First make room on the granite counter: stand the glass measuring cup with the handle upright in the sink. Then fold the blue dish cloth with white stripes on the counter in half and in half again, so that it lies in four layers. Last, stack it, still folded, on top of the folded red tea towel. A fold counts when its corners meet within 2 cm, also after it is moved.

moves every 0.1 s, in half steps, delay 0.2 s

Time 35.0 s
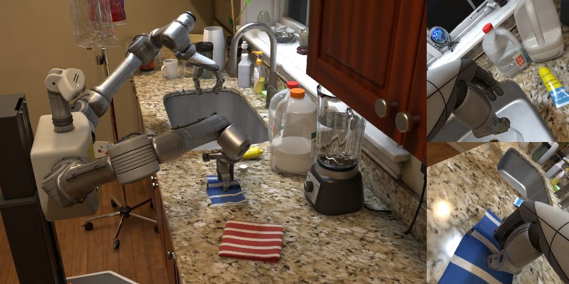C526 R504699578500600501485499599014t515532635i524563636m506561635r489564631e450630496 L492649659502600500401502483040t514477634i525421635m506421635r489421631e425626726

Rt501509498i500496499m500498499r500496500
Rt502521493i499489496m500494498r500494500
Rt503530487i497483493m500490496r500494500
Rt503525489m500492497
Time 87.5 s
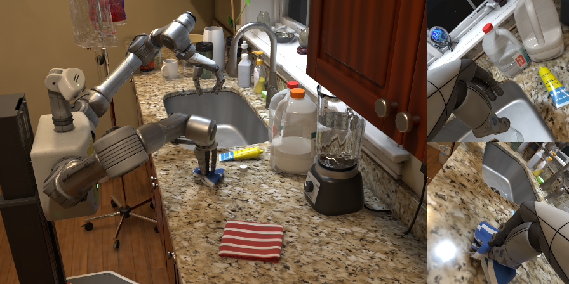C526 R488693593501600503512497599000t517541635i526554636m509556636r489551632e443624494 L492649659502600500401502483040t514477634i525421635m506421635r489421631e425626726

Rt506541479m496485493
Rt503530487
Rt499493500
hold
Rt500497499
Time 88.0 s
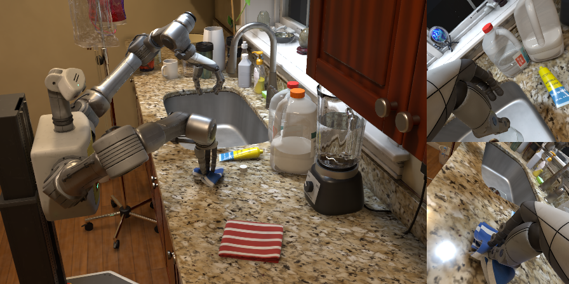C526 R488693593501600503512497599000t517540635i526554636m507554636r489551632e443624494 L492649659502600500401502483040t514477634i525421635m506421635r489421631e425626726

hold
hold
hold
hold
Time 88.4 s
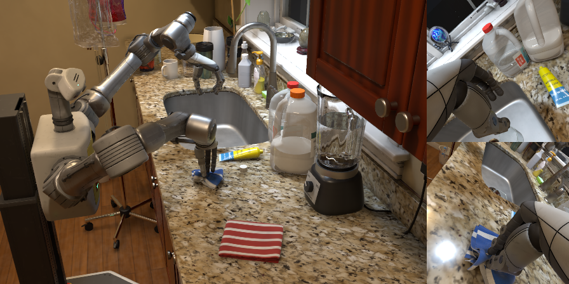C526 R488693593501600503512497599000t514526636i522541630m505542630r489551632e443624494 L492649659502600500401502483040t514477634i525421635m506421635r489421631e425626726

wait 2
Ri501507503m500508501r500508500
hold
Ri501507503m500508501r500505499
Ri501507502m500505499r500499498
Ri501507502
Ri501507502
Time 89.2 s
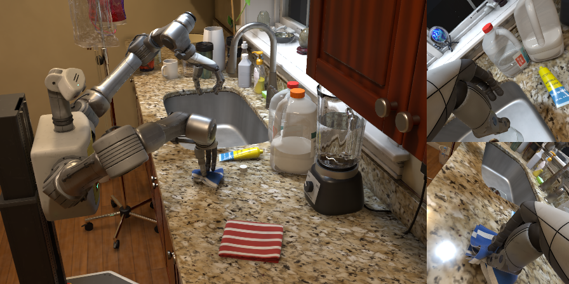C526 R488693593501600503512497599002t515532635i523549634m506550631r489558631e443624494 L492649659502600500401502483040t514477634i525421635m506421635r489421631e425626726

Ri501506501
hold
Ri500501499
Ri500497498
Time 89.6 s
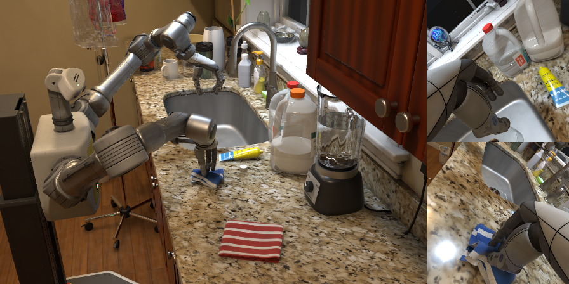C526 R488693593501600503512497599005t516534634i524558636m506552629r489557630e443624494 L492649659502600500401502483040t514477634i525421635m506421635r489421631e425626726

Ri499496497
Ri499495497
Ri499496497
hold
hold
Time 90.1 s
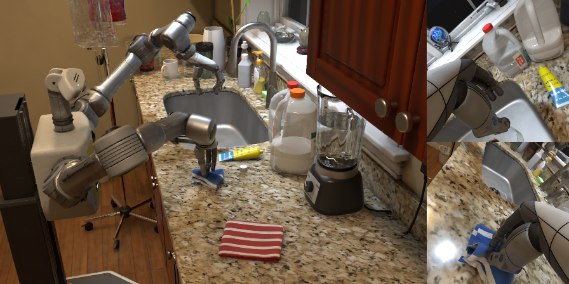C526 R488693593501600503512497599003t516534634i523553632m506552629r489557630e443624494 L492649659502600500401502483040t514477634i525421635m506421635r489421631e425626726

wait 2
Rt501507500
Rt501508500
Rt501507500
Ri500499500
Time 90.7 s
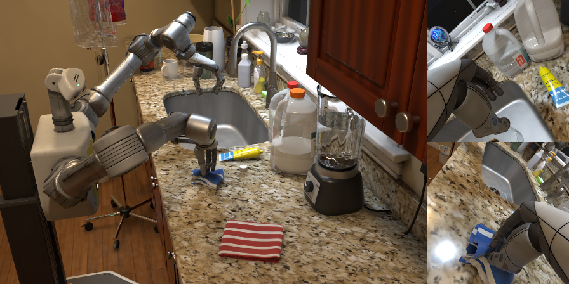C526 R488693593501600503512497599000t516537634i523552631m506552629r489557630e443624494 L492649659502600500401502483040t514477634i525421635m506421635r489421631e425626726

hold
hold
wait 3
R497480503
R498464506
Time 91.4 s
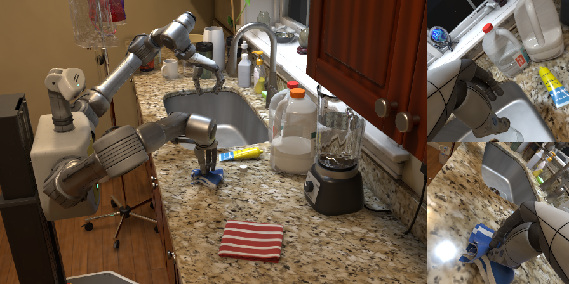C526 R488693593501600503512497599000t517539635i524553632m506552629r489557630e443624494 L492649659502600500401502483040t514477634i525421635m506421635r489421631e425626726

R499458510
R499462513
R499478510
hold
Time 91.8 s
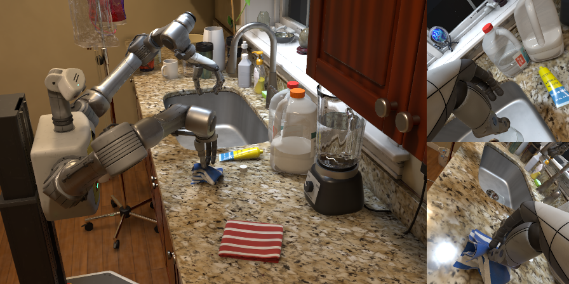C526 R489685595501600503512497599000t517539635i524553632m506552629r489557630e442622495 L492649659502600500401502483040t514477634i525421635m506421635r489421631e425626726

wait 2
R497498500
R497498503
R499500510
R500504516
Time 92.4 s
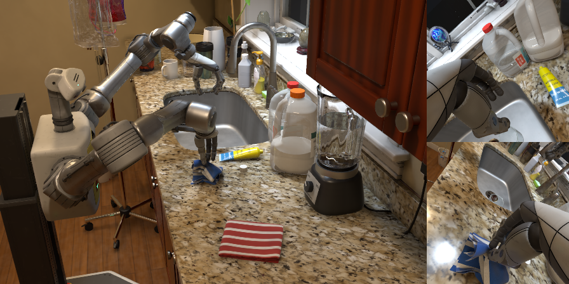C526 R489685596501600503512497599000t517539635i524553632m506552629r489557630e442622495 L492649659502600500401502483040t514477634i525421635m506421635r489421631e425626726

R501510514
R499516510
R498518506
R497516503
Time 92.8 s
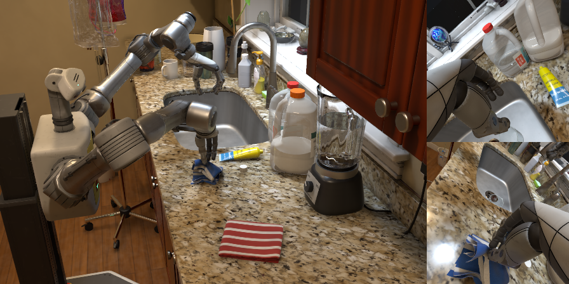C526 R489686598501600503512497599000t517539635i524553632m506552629r489557630e444621498 L492649659502600500401502483040t514477634i525421635m506421635r489421631e425626726

R497510500
hold
hold
hold
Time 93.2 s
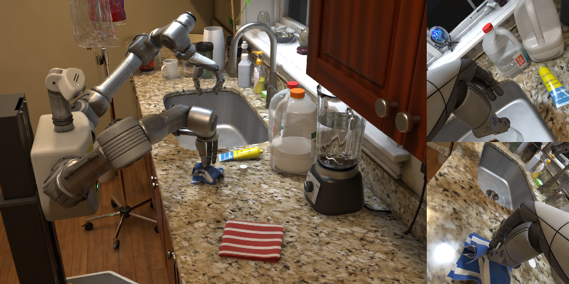C526 R489690599501600503512497599000t517539635i524553632m506552629r489557630e445621499 L492649659502600500401502483040t514477634i525421635m506421635r489421631e425626726

R497498500499500502500
R497496492492500501500
R496494483483500501500
R496496480479500503500
R495500482478500504500
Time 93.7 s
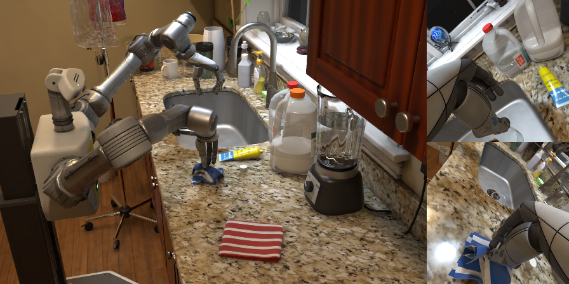C526 R489689597500600498512502599000t517539635i524553632m506552629r489557630e444620500 L492649659502600500401502483040t514477634i525421635m506421635r489421631e425626726

R496504483479500503500
R496506486480500501500
R497504492
hold
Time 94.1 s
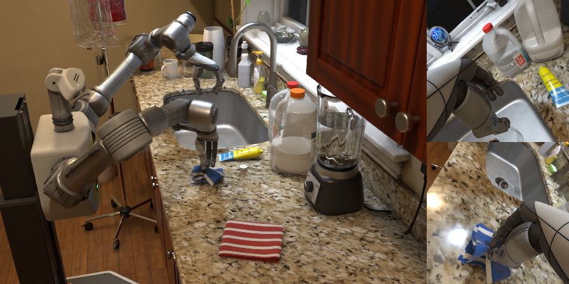C526 R488690593498598483512518598000t517539635i524553632m506552629r489557630e445617504 L492649659502600500401502483040t514477634i525421635m506421635r489421631e425626726

hold
hold
R499508507503500500500
R499516513506500500500e513512501
R498518511508500499500
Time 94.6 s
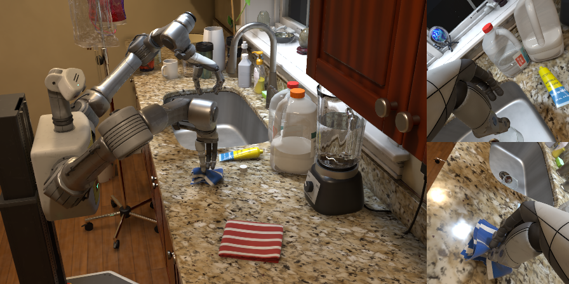C526 R488691592498598480512520597000t517539635i524553632m506552629r489557630e445617504 L492649659502600500401502483040t514477634i525421635m506421635r489421631e425626726

R499516510513500498500
R499516507515500498500
R499516507515500498500
R499510504510500498500
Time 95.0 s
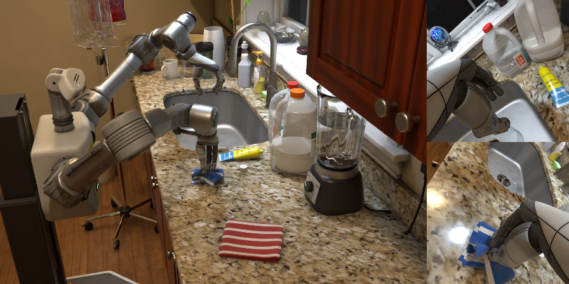C526 R489695595498599487512513598000t517539635i524553632m506552629r489557630e447620502 L492649659502600500401502483040t514477634i525421635m506421635r489421631e425626726

hold
hold
hold
R495500490507500498500
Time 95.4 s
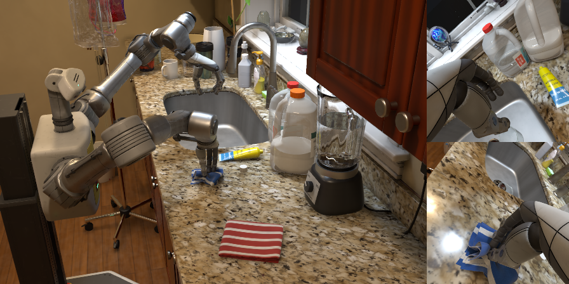C526 R489697596499600493512507599000t517539635i524553632m506552629r489557630e447621501 L492649659502600500401502483040t514477634i525421635m506421635r489421631e425626726

R493500481513500498500
R493500475515500498500
R494502479515500498500
R495508488508500499500
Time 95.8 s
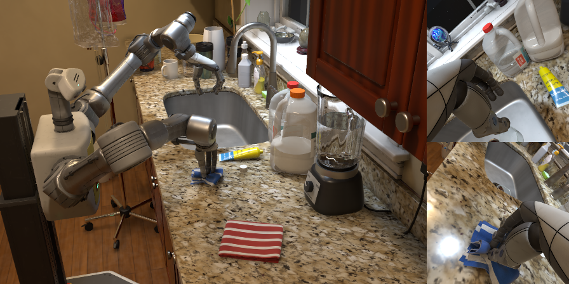C526 R488697593501600501512499599000t517539635i524553632m506552629r489557630e444624494 L492649659502600500401502483040t514477634i525421635m506421635r489421631e425626726

R498514496
hold
R497504500500500500500
hold
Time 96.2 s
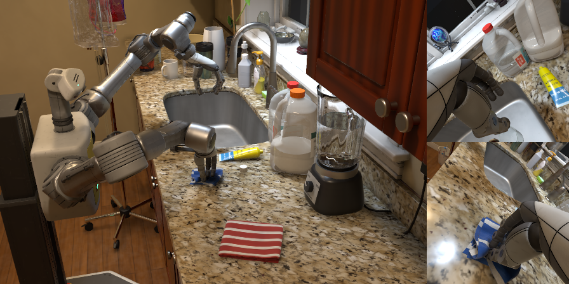C526 R488698592501600505512495599000t517539635i524553632m506552629r489557630e443626492 L492649659502600500401502483040t514477634i525421635m506421635r489421631e425626726

hold
hold
Ri501511503m501510506r500510502
Ri500509501m500511503r500508500
Ri499512503m500511503r501512502
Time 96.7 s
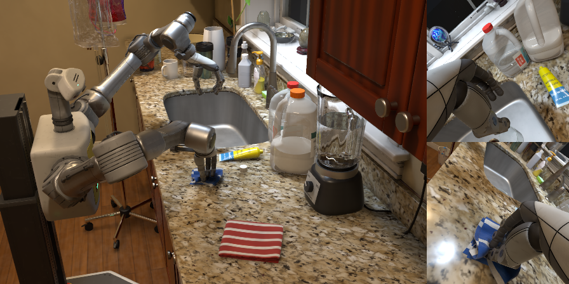C526 R488698591501600505512495599000t517539635i524554632m506553629r489557630e443626491 L492649659502600500401502483040t514477634i525421635m506421635r489421631e425626726

Ri499516504m500514504r501516504
Ri500516503m500515505r500516503
Ri500517502m500514504r500516502
Ri501517501m500513502r500515501
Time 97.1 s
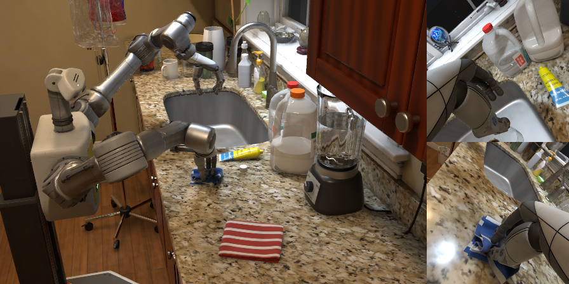C526 R488699591501600505512495599012t517542634i523572637m506570635r489575634e443626491 L492649659502600500401502483040t514477634i525421635m506421635r489421631e425626726

Ri501517500m500513501r500515500
Ri501517499m500512501r500513499
Ri501516498m500512500r499511498
Rm500512499r499511497
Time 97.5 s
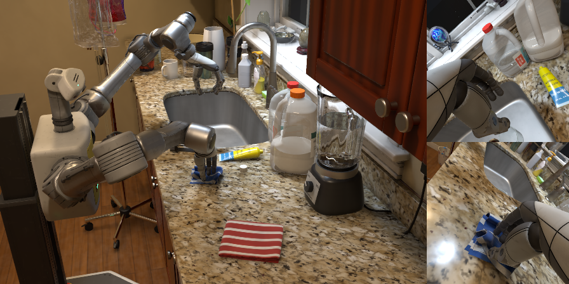C526 R488699591501600505512495599029t517544634i524594638m506584638r489595635e443626491 L492649659502600500401502483040t514477634i525421635m506421635r489421631e425626726

Rm501512499
Rm501513499
Rt500499500m500511498
hold
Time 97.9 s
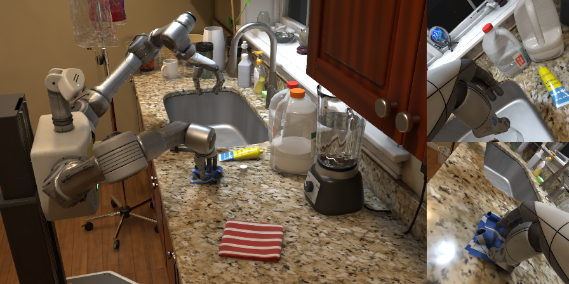C526 R488699591501600505512495599043t517544634i525607636m506598637r488607632e443626491 L492649659502600500401502483040t514477634i525421635m506421635r489421631e425626726

Rt500501500m500503499
R499500502
R499486502
R496468502t500499500
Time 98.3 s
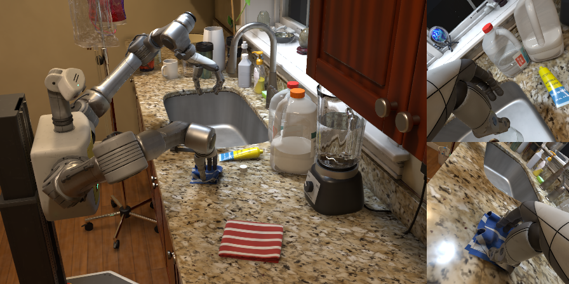C526 R488699591501600505512495599047t518544634i525607636m506607635r488608631e443626491 L492649659502600500401502483040t514477634i525421635m506421635r489421631e425626726

R487462502500498500500
R476466500
R466474499500496500500
R459484501499494502500
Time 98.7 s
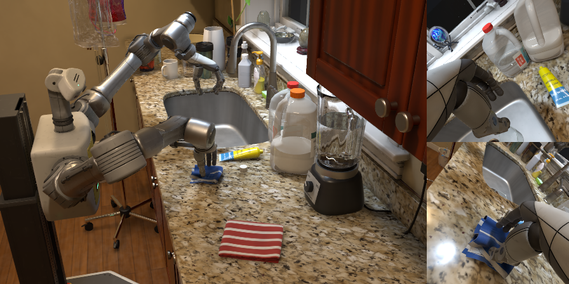C526 R486693592501600505512495599047t517544634i525607636m507607635r488608631e441625490 L492649659502600500401502483040t514477634i525421635m506421635r489421631e425626726

R467492501
hold
R497500500500500500500
hold
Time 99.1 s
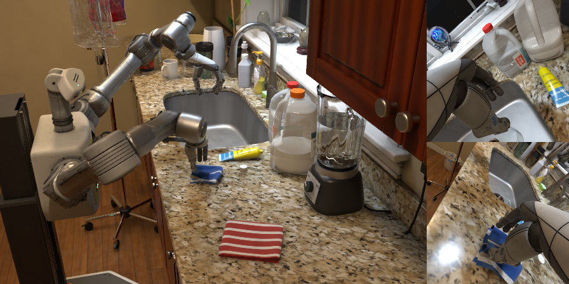C526 R480690591500600504509496600048t517544634i525607636m507607635r488608631e439625489 L492649659502600500401502483040t514477634i525421635m506421635r489421631e425626726

Ri500499499m500505500r500506500
Ri501491501m499517497r498516495
Ri501485502m499517497r496516495
Ri500484501m499517495r496516494
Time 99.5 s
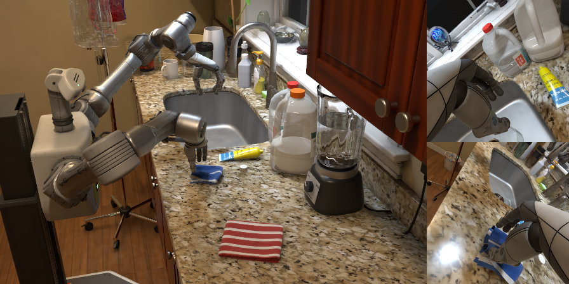C526 R480690591500600505509495599049t517544634i525606636m507611635r488612631e439625489 L492649659502600500401502483040t514477634i525421635m506421635r489421631e425626726

Ri499489500m499516494r497515492
Ri499493499m499516493r499515491
Ri500494499m500512494r499513492
Ri500495499m500508496r499508495
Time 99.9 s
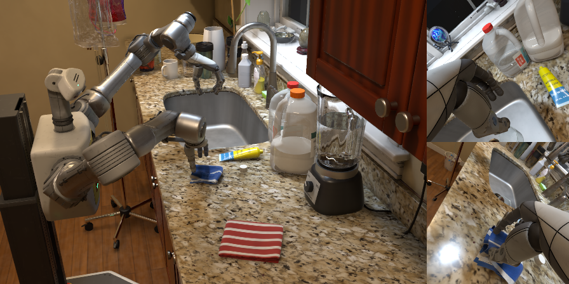C526 R480690591500600505509495599052t517544634i525588637m505635628r484634622e439625489 L492649659502600500401502483040t514477634i525421635m506421635r489421631e425626726

Rm500506498r499506496
Rr500505496
Rm500504498r500504497
Rm500505498r500503498
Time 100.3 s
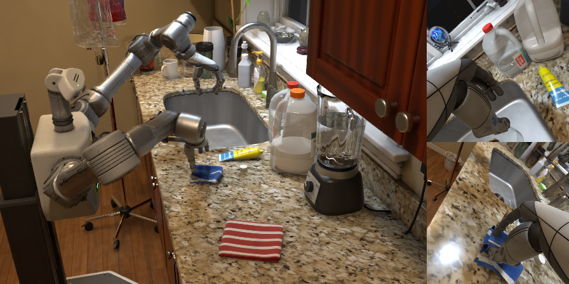C526 R480690591500600505509495599055t517544634i525582636m505647623r483646614e439625489 L492649659502600500401502483040t514477634i525421635m506421635r489421631e425626726

Rm500505498
Rm500504498
R495506496497498500500m500505497
R492518491494494500500m500505497
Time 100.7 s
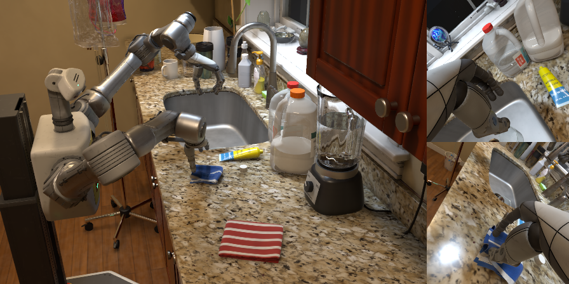C526 R480690591500600504509495599058t517544634i525582636m505654620r483650612e439625489 L492649659502600500401502483040t514477634i525421635m506421635r489421631e425626726

R492524491494492500500m500503498
R494524495496494499500
R497520500
R497518503t500501500
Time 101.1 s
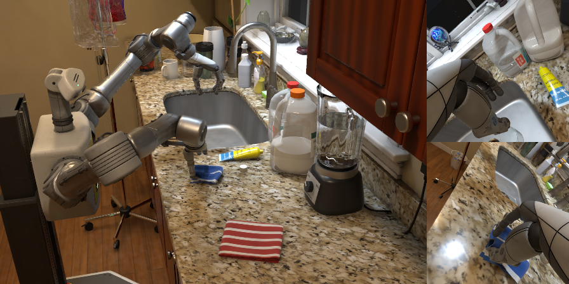C526 R479695589500600501504499600061t517543634i525582636m505658617r483650612e440626489 L492649659502600500401502483040t514477634i525421635m506421635r489421631e425626726

R497516503
R499514502
R497508500
R497502500
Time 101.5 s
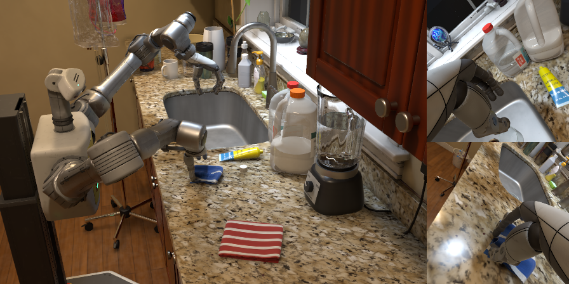C526 R479699590500600501504499600060t518544634i525582636m505658617r483650612e441626490 L492649659502600500401502483040t514477634i525421635m506421635r489421631e425626726

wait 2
Ri500505500
Ri500517500
Ri499509501
Ri499505501
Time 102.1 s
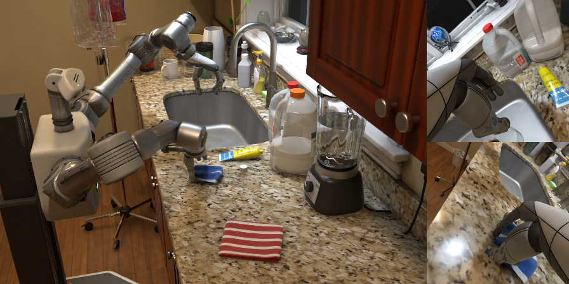C526 R479699590500600501504499600061t518544634i525584636m505658617r483650612e441626490 L492649659502600500401502483040t514477634i525421635m506421635r489421631e425626726

Ri499502501
Ri500504501
Ri500506500
Ri500506500
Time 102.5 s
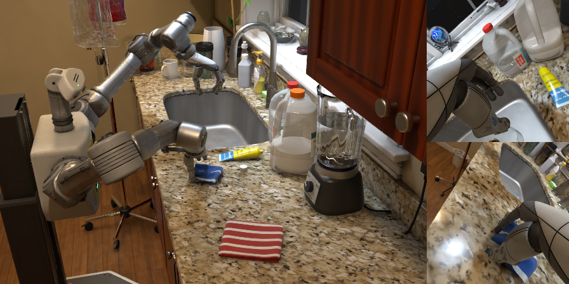C526 R479699590500600501504499600066t518545633i524595637m505658617r483650612e441626490 L492649659502600500401502483040t514477634i525421635m506421635r489421631e425626726

Ri500507500
Ri500506500
Ri500508498
Ri501509498
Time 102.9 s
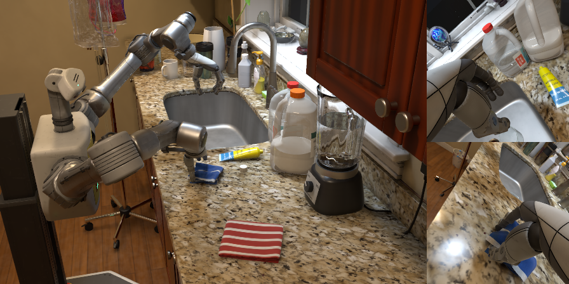C526 R479699590500600501504499600070t518545633i524604637m505658617r483650612e441626490 L492649659502600500401502483040t514477634i525421635m506421635r489421631e425626726

hold
hold
hold
hold
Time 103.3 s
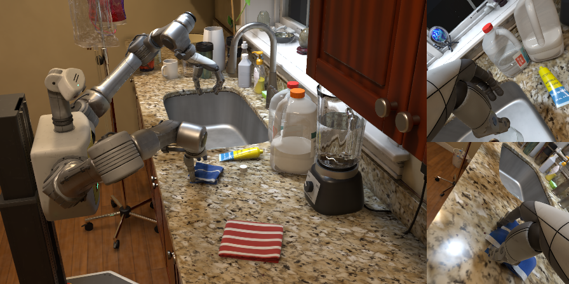C526 R479699590500600501504499600074t518545633i525612635m505658617r483650612e441626490 L492649659502600500401502483040t514477634i525421635m506421635r489421631e425626726

Ri500508497
hold
hold
hold
hold
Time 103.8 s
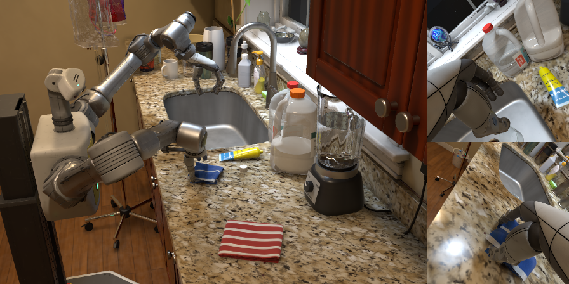C526 R479699590500600501504499600078t518545633i525620632m505658617r483650612e441626490 L492649659502600500401502483040t514477634i525421635m506421635r489421631e425626726

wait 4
R497484500
R499468502500498500500
R499464513500494500500
R500472524500490500500
R501482535502484501500
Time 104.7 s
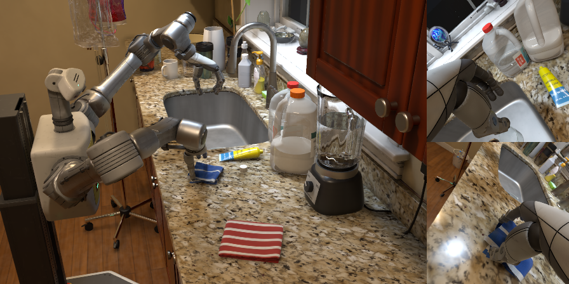C526 R479695590500600501503499600078t518545634i525620632m505658617r483650612e441625490 L492649659502600500401502483040t514477634i525421635m506421635r489421631e425626726

R501490541502482501500
R503492542501482498500
R502492537501482498500
R499494523
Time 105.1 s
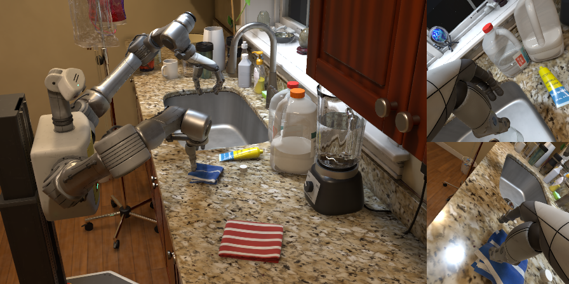C526 R480692598500600501491499600078t518545634i525620632m505658617r483650612e447624498 L492649659502600500401502483040t514477634i525421635m506421635r489421631e425626726

hold
hold
hold
Rt500498500i500491503
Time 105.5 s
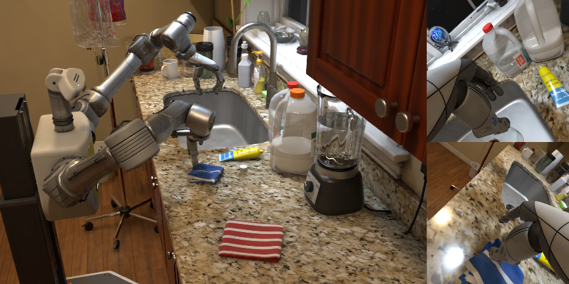C526 R480691602500600502485498599078t518545634i525620632m505658617r483650612e449623501 L492649659502600500401502483040t514477634i525421635m506421635r489421631e425626726

Rt499496500i501492503
Ri502483505
Rt500499500i503483504
Ri502483503
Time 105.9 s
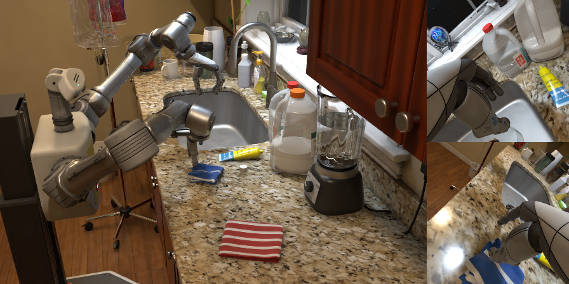C526 R480691602500600502485498599077t517542634i526612635m505658617r483650612e449623501 L492649659502600500401502483040t514477634i525421635m506421635r489421631e425626726

R498500499500498500500i500483502
Ri498483501
R497498500500500500500i498483500
hold
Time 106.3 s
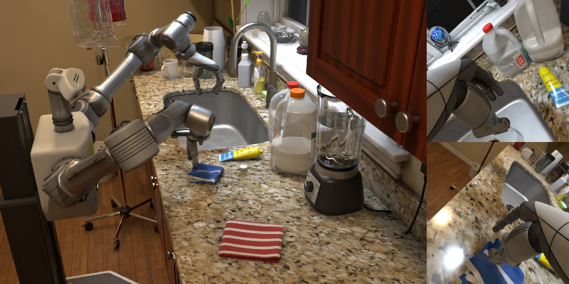C526 R480691602500600502484498599065t517542634i528588639m505658617r483650612e449624501 L492649659502600500401502483040t514477634i525421635m506421635r489421631e425626726

Ri499494499
Ri499497499
Ri500497499
R499500502i500496499
